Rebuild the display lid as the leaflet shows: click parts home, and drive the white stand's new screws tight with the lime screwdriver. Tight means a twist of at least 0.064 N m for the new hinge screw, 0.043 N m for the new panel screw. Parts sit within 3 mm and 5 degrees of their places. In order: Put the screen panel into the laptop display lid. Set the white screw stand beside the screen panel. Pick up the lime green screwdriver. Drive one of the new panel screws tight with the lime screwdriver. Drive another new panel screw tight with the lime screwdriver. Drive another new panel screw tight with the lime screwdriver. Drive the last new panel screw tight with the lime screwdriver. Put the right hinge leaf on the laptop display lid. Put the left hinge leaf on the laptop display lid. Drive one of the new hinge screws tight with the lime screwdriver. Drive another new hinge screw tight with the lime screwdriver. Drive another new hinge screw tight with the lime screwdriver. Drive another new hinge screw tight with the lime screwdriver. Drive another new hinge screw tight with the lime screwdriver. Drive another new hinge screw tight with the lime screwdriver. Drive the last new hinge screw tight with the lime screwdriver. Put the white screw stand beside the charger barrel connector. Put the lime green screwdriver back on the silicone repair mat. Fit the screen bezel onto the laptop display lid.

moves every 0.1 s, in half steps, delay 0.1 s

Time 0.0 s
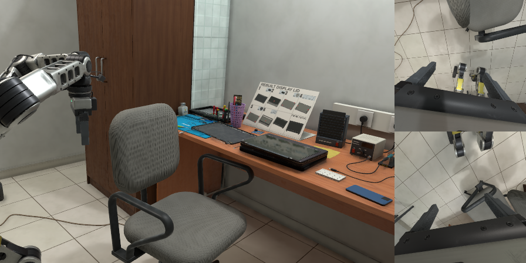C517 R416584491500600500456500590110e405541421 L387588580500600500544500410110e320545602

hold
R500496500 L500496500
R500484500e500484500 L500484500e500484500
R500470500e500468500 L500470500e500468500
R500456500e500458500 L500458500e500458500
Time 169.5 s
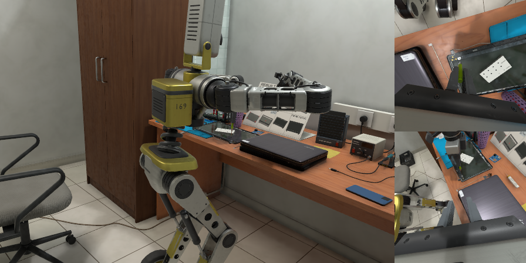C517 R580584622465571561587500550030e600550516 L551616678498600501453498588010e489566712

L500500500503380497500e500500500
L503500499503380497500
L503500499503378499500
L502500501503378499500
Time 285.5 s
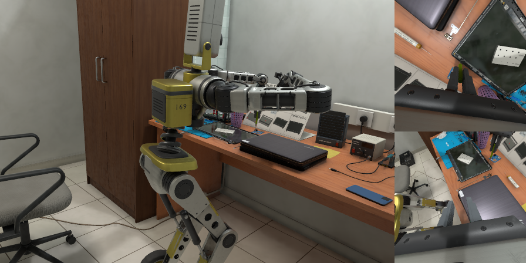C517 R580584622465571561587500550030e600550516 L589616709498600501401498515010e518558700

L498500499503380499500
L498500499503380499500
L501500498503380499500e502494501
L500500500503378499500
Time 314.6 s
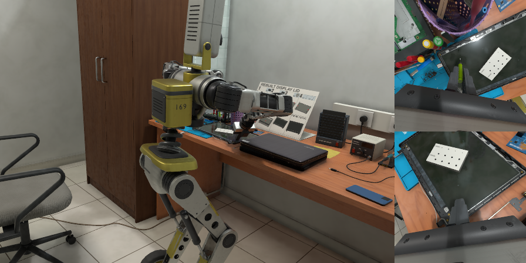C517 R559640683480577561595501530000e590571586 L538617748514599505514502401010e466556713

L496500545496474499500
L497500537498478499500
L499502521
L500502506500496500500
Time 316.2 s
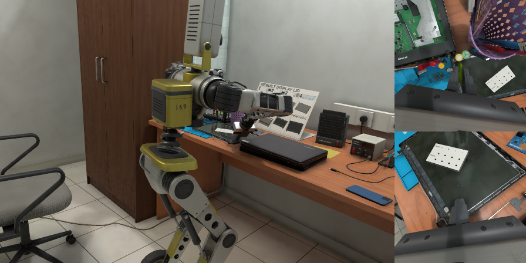C517 R559640683480577561595501530000e590571586 L540617758514599505530500405010e474556714

hold
L500502500
L500502500
hold
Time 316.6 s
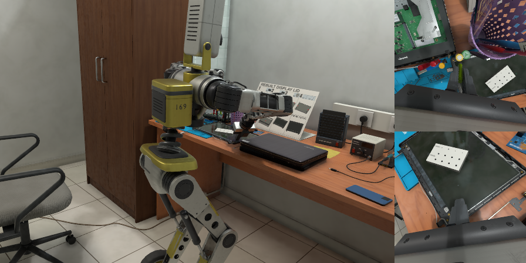C517 R559640683480577561595501530000e590571586 L540617758514599505530500405010e474556714

hold
hold
hold
L500502500
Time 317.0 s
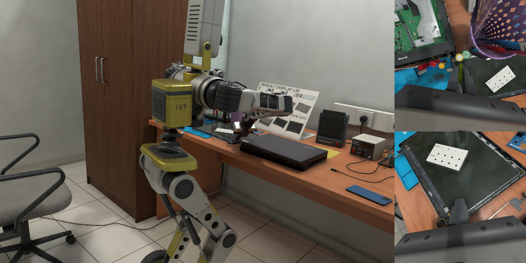C517 R559640683480577561595501530000e590571586 L540617758514599505530500405010e474556714

hold
L500502500
L500504500
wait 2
L500502500
L500500500
L500498500
L500496500
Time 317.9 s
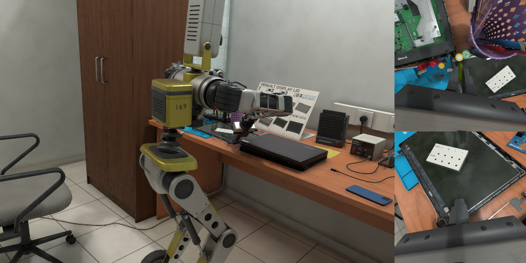C517 R559640683480577561595501530000e590571586 L540617758514599505530500405010e474556714

hold
hold
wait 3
L501504503500498500500
L501506503500496500500
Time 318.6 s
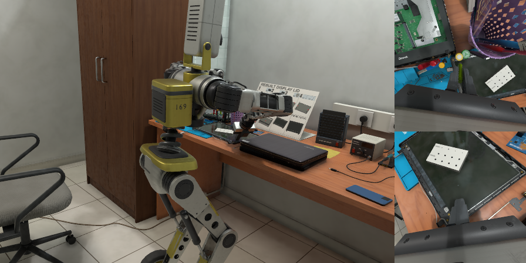C517 R559640683480577561595501530000e590571586 L540617758514599505530500405010e474556714

L500506500498494499500
L500506500498494499500
hold
hold
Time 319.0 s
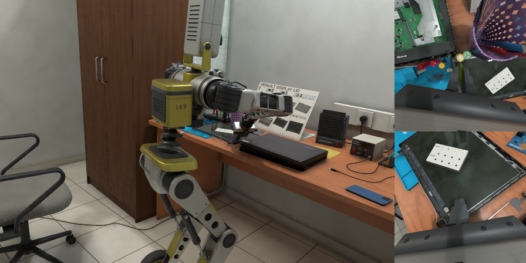C517 R559640683480577561595501530000e590571586 L540618759515599505534500406010e474556714

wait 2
L498504499
hold
L500506500
hold
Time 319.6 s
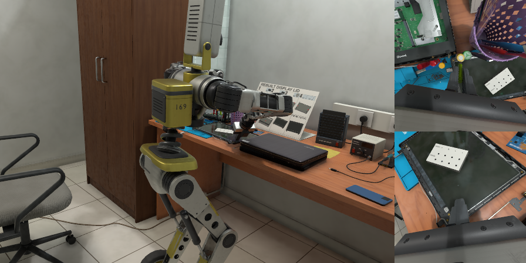C517 R559640683480577561595501530000e590571586 L540618759515599505534500406010e474556714

hold
hold
L499502497
L499496497
L500484500
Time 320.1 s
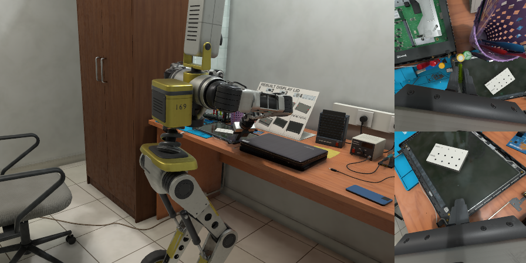C517 R559640683480577561595501530000e590571586 L540618759515599505534500406010e473556714

L500470500
L500466500
L500472500e500486500
L502484501e502490501
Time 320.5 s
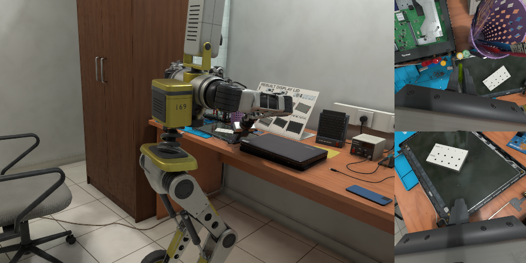C517 R559640683480577561595501530000e590571586 L540612758514599505534499406010e473554714

Le501494498
hold
hold
hold
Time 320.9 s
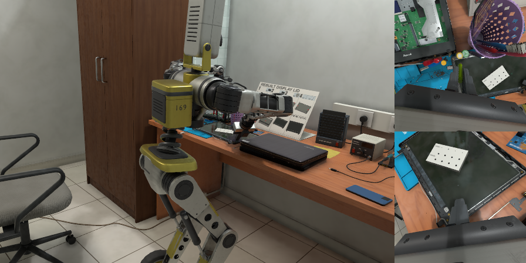C517 R559640683480577561595501530000e590572586 L540611758515599505534499406010e474553714

hold
hold
L500510500
L500520500
L500526500500498500500
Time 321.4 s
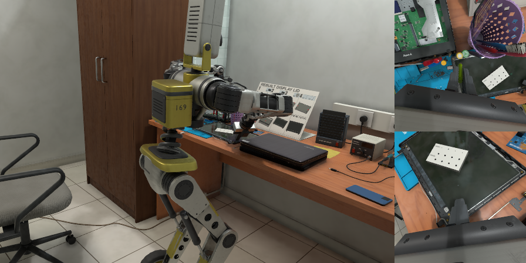C517 R559640683480577561595501530000e590572586 L540612758514599505534499406010e474554714

L500526500
L500520500
L500514500
L500510500
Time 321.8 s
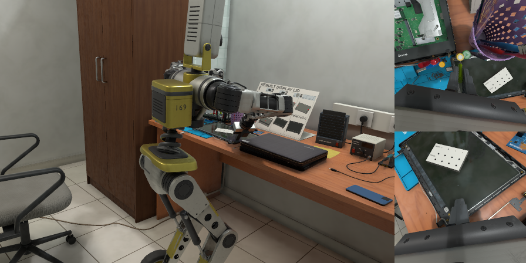C517 R559640683480577561595501530000e590572586 L540617758514599505534499406010e474555714

L500506500
hold
hold
hold
L500506500508550503500
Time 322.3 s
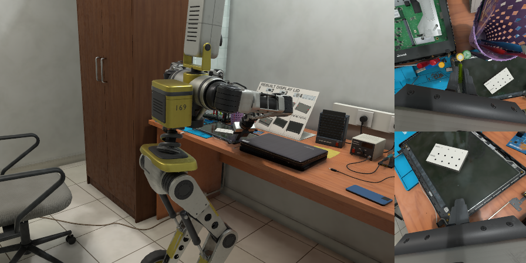C517 R559640683480577561595501530000e590572586 L540617758515599505535500406010e474555714

L500506500515600505500
L500506500517618506500
L500506500517620506500
L500506500517620506500
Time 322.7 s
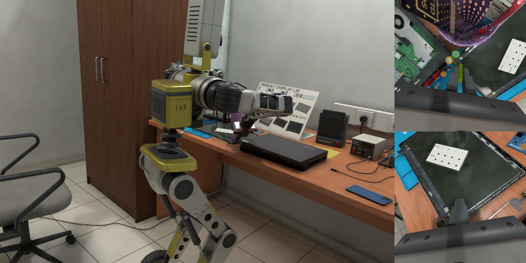C517 R559640683480577561595501530000e590572586 L540617758515599505457511410010e473556714

L500506500516620508500e503498499
L500506500516620508500
L498506499517620506500
L498506499517622506500
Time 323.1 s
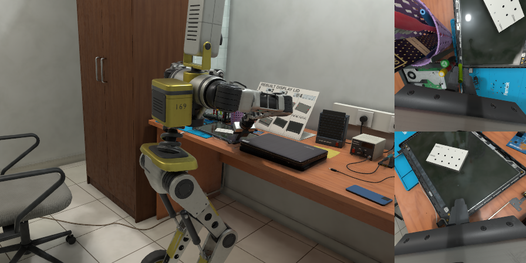C517 R559640683480577561595501530000e590571586 L540617758515599505404515478010e474556714

L498506499517622506500
L498506499519620507500
L498506499519620507500
Re500500500 L497506501516620508500e503496499
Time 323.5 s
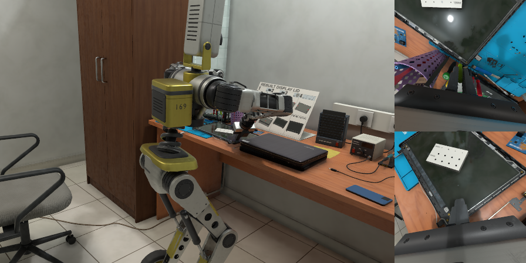C517 R559640683480577561595501530000e590571586 L540617758515599505423509563010e473557714

L497506501516620508500
L497506501518620509500
L497506501518622509500
L497506501518622509500
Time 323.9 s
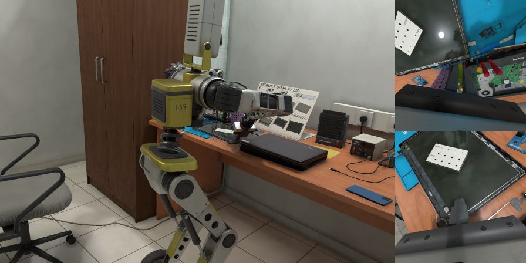C517 R559640683480577561595501530000e590571586 L540617758515599505501495600010e473557714

L497506501516620508500
L497506503517620506500
L497506503519620507500e501500503
L499506502519620507500
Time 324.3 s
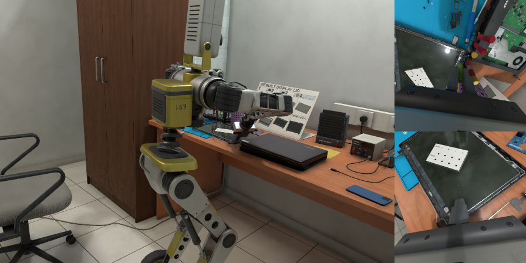C517 R559640683480577561595501530000e590571586 L540617758515599505578485561010e473557714

L499506502518620509500
L499506502518620509500
L499506502519620507500
Re500500500 L499506502519620507500e502496501
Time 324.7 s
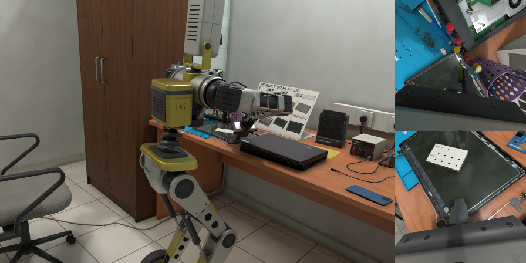C517 R559640683480577561595501530000e590571586 L540617758515599505596487476010e473558714

L499506502517612506500
L499506502511572506500
hold
hold
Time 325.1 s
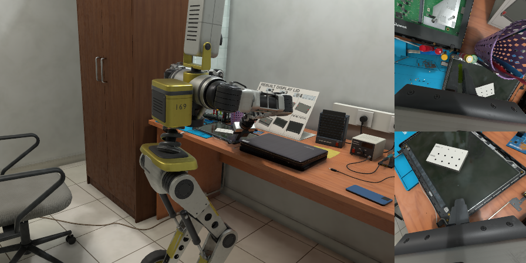C517 R559640683480577561595501530000e590571586 L540617758515599505571493429010e474557714

hold
L499500502
L499496502500494500500
L500492500492452497500
L500490500487406495500
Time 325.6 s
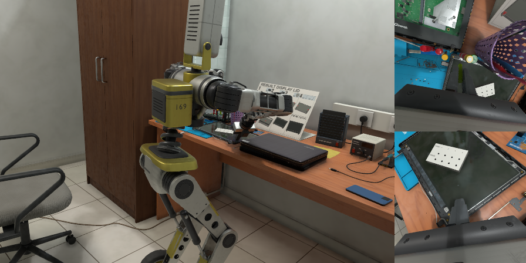C517 R559640683480577561595501530000e590571586 L540617758515599505580491441010e473557714

L500492500482386496500
L500492500483382494500
L500494500483380494500
L500494500483380494500e501490498
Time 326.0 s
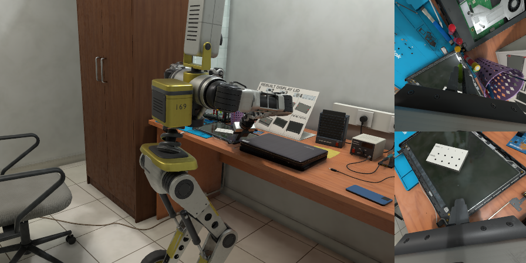C517 R559640683480577561595501530000e590571586 L540615758514599505596485524010e473557714

L500498500483380494500
L502498501483382494500
L500502500483382494500
L501500498483380494500
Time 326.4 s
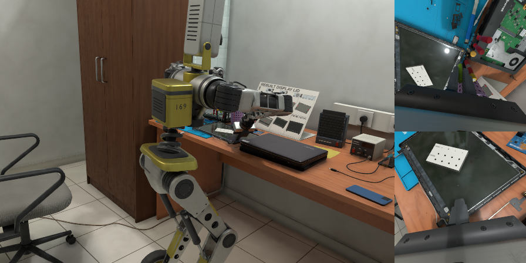C517 R559640683480577561595501530000e590571586 L540614758514599505541489591010e473556714

L501500498483380494500
L500500500481380493500
L500502500483380494500
L500500500482380496500e504494499
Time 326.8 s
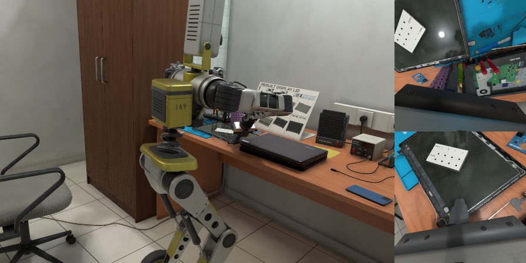C517 R559640683480577561595501530000e590571586 L540614758515599505454502589010e473556714

L502500501482382496500
L502500501483382494500
L500502500483380494500
L500500500483380494500
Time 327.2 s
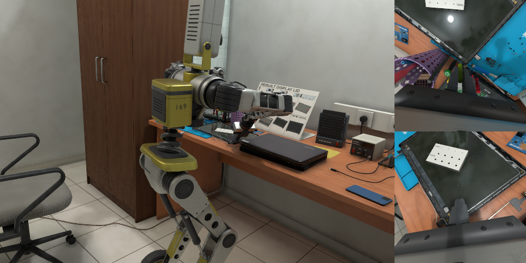C517 R559640683480577561595501530000e590571586 L540614758514599505403513519010e473556714

L502500501483382494500
L502500501483382494500e501492498
L501500503482380496500
L499500502482380496500
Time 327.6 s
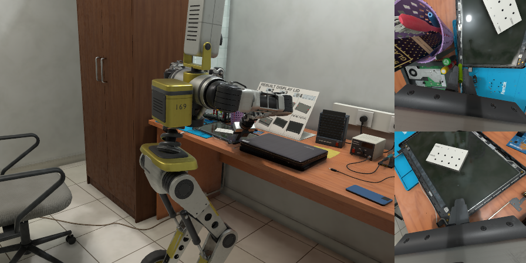C517 R559640683480577561595501530000e590571586 L540614758514599505425514435010e474555714

L500502500483380494500
L500500500483380494500
L500500500481382493500
L499502502483390494500
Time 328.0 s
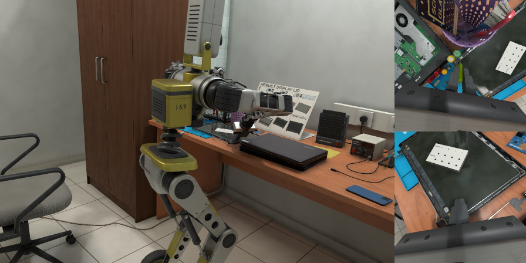C517 R559640683480577561595501530000e590571586 L540614758514599505504504400010e474555714

L499502502491430497500
L500500500496474499500
hold
hold
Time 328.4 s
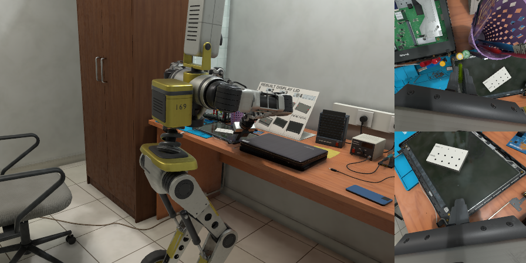C517 R559640683480577561595501530000e590571586 L540614758515599505535499406010e473555714

hold
L500508500
L500514500500502500500
L500514500
L500510500
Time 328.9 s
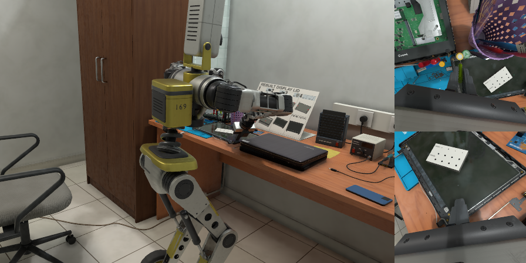C517 R559640683480577561595501530000e590571586 L540616758515599505534499406010e473556714

L500508500
L500508500
L500506500
L500504500502508501500
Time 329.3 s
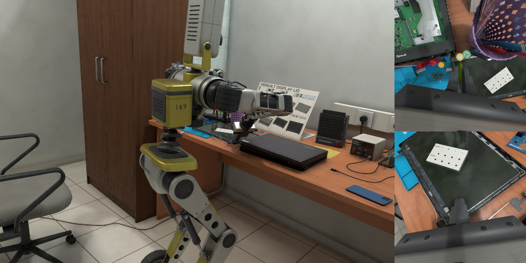C517 R559640683480577561595501530000e590571586 L540617758515599505534499406010e473556714

L500504500508550503500e504496501
L500504500513594505500
L500504500517616506500
L500504500517620506500
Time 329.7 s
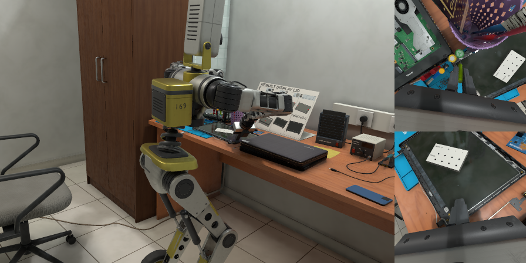C517 R559640683480577561595501530000e590571586 L540617758515599505477508403010e473556714

L500504500517620506500
L500504500517620506500
L501504498519620507500
Re500500500 L498506499519620507500e500496500
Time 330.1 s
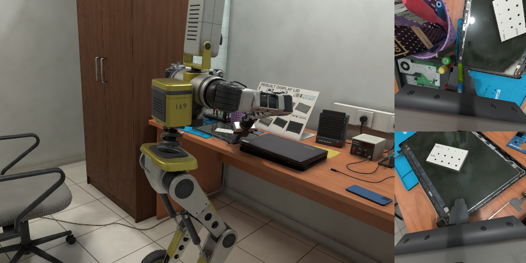C517 R559640683480577561595501530000e590571586 L540617758515599505410515459010e473557714

L498506499517620506500
L498506499516618508500
L498506499516618508500
L497506501516620508500
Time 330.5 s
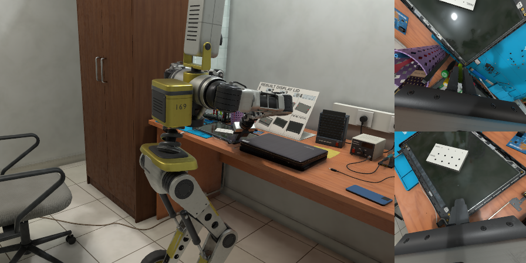C517 R559640683480577561595501530000e590571586 L540617758515599505412511545010e473557714

L497506501517620506500
L497506501517620506500
L497506501516620508500
L497506501518620509500e501498503
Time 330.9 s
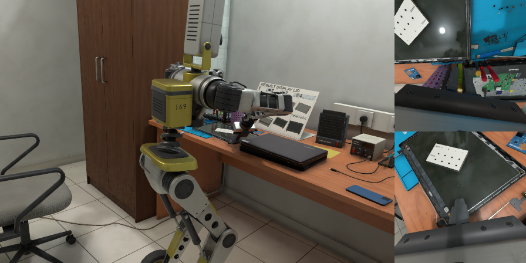C517 R559640683480577561595501530000e590571586 L540617758515599505480498598010e473557714

L497506501519620507500
L497506503517620506500
L497506503516618508500
L499506504518618509500
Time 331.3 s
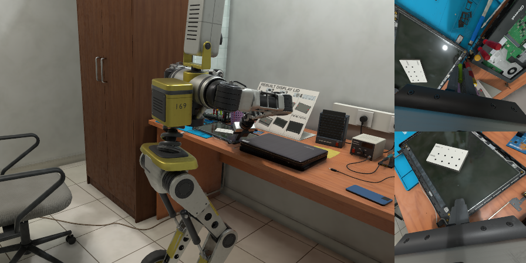C517 R559640683480577561595501530000e589570586 L540617758515599504563487576010e473557714

L499506504519620507500
Re500504500 L499506504519620507500e502496501
L499506502519620507500
L499506502519620507500
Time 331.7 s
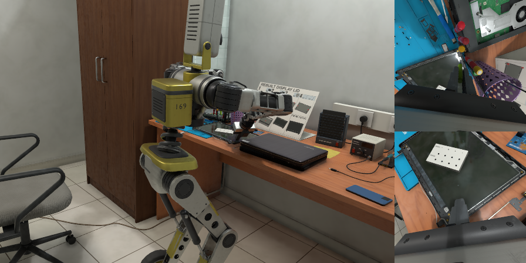C517 R559640683480577561595501530000e590571586 L540617758515599504599485497010e473557714

L499506502519618507500
L499506502517610506500
L499506502511570506500
L499506502505526504500
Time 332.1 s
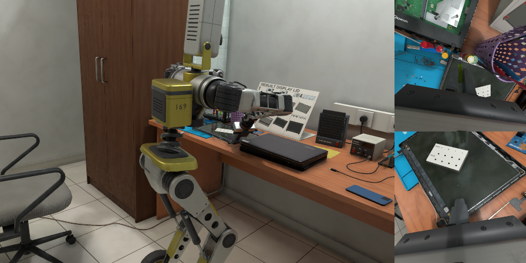C517 R559640683480577561595501530000e590571586 L540617758515599504571492430010e473558714

hold
hold
L499500502
L499494502500492500500
L499492502492450497500
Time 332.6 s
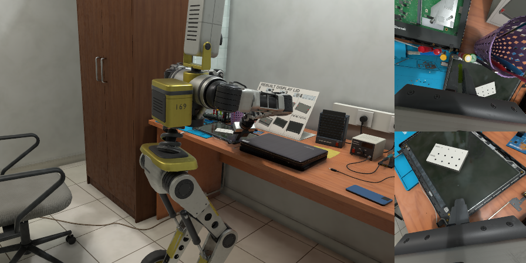C517 R559640683480577561595501530000e590571586 L540617758514599505570493429010e473558714

L500490500487406495500
L500492500482386496500e500492500
L500492500483382494500e501492498
L500494500483380494500e498494499
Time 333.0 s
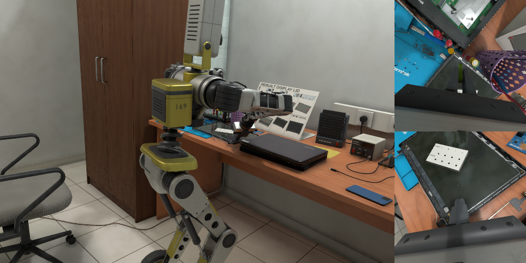C517 R559640683480577561595501530000e589570586 L540615758514599505599487489010e473556714

L500494500483380494500
L500496500483380494500
L500500500483380494500
L500500500483382494500
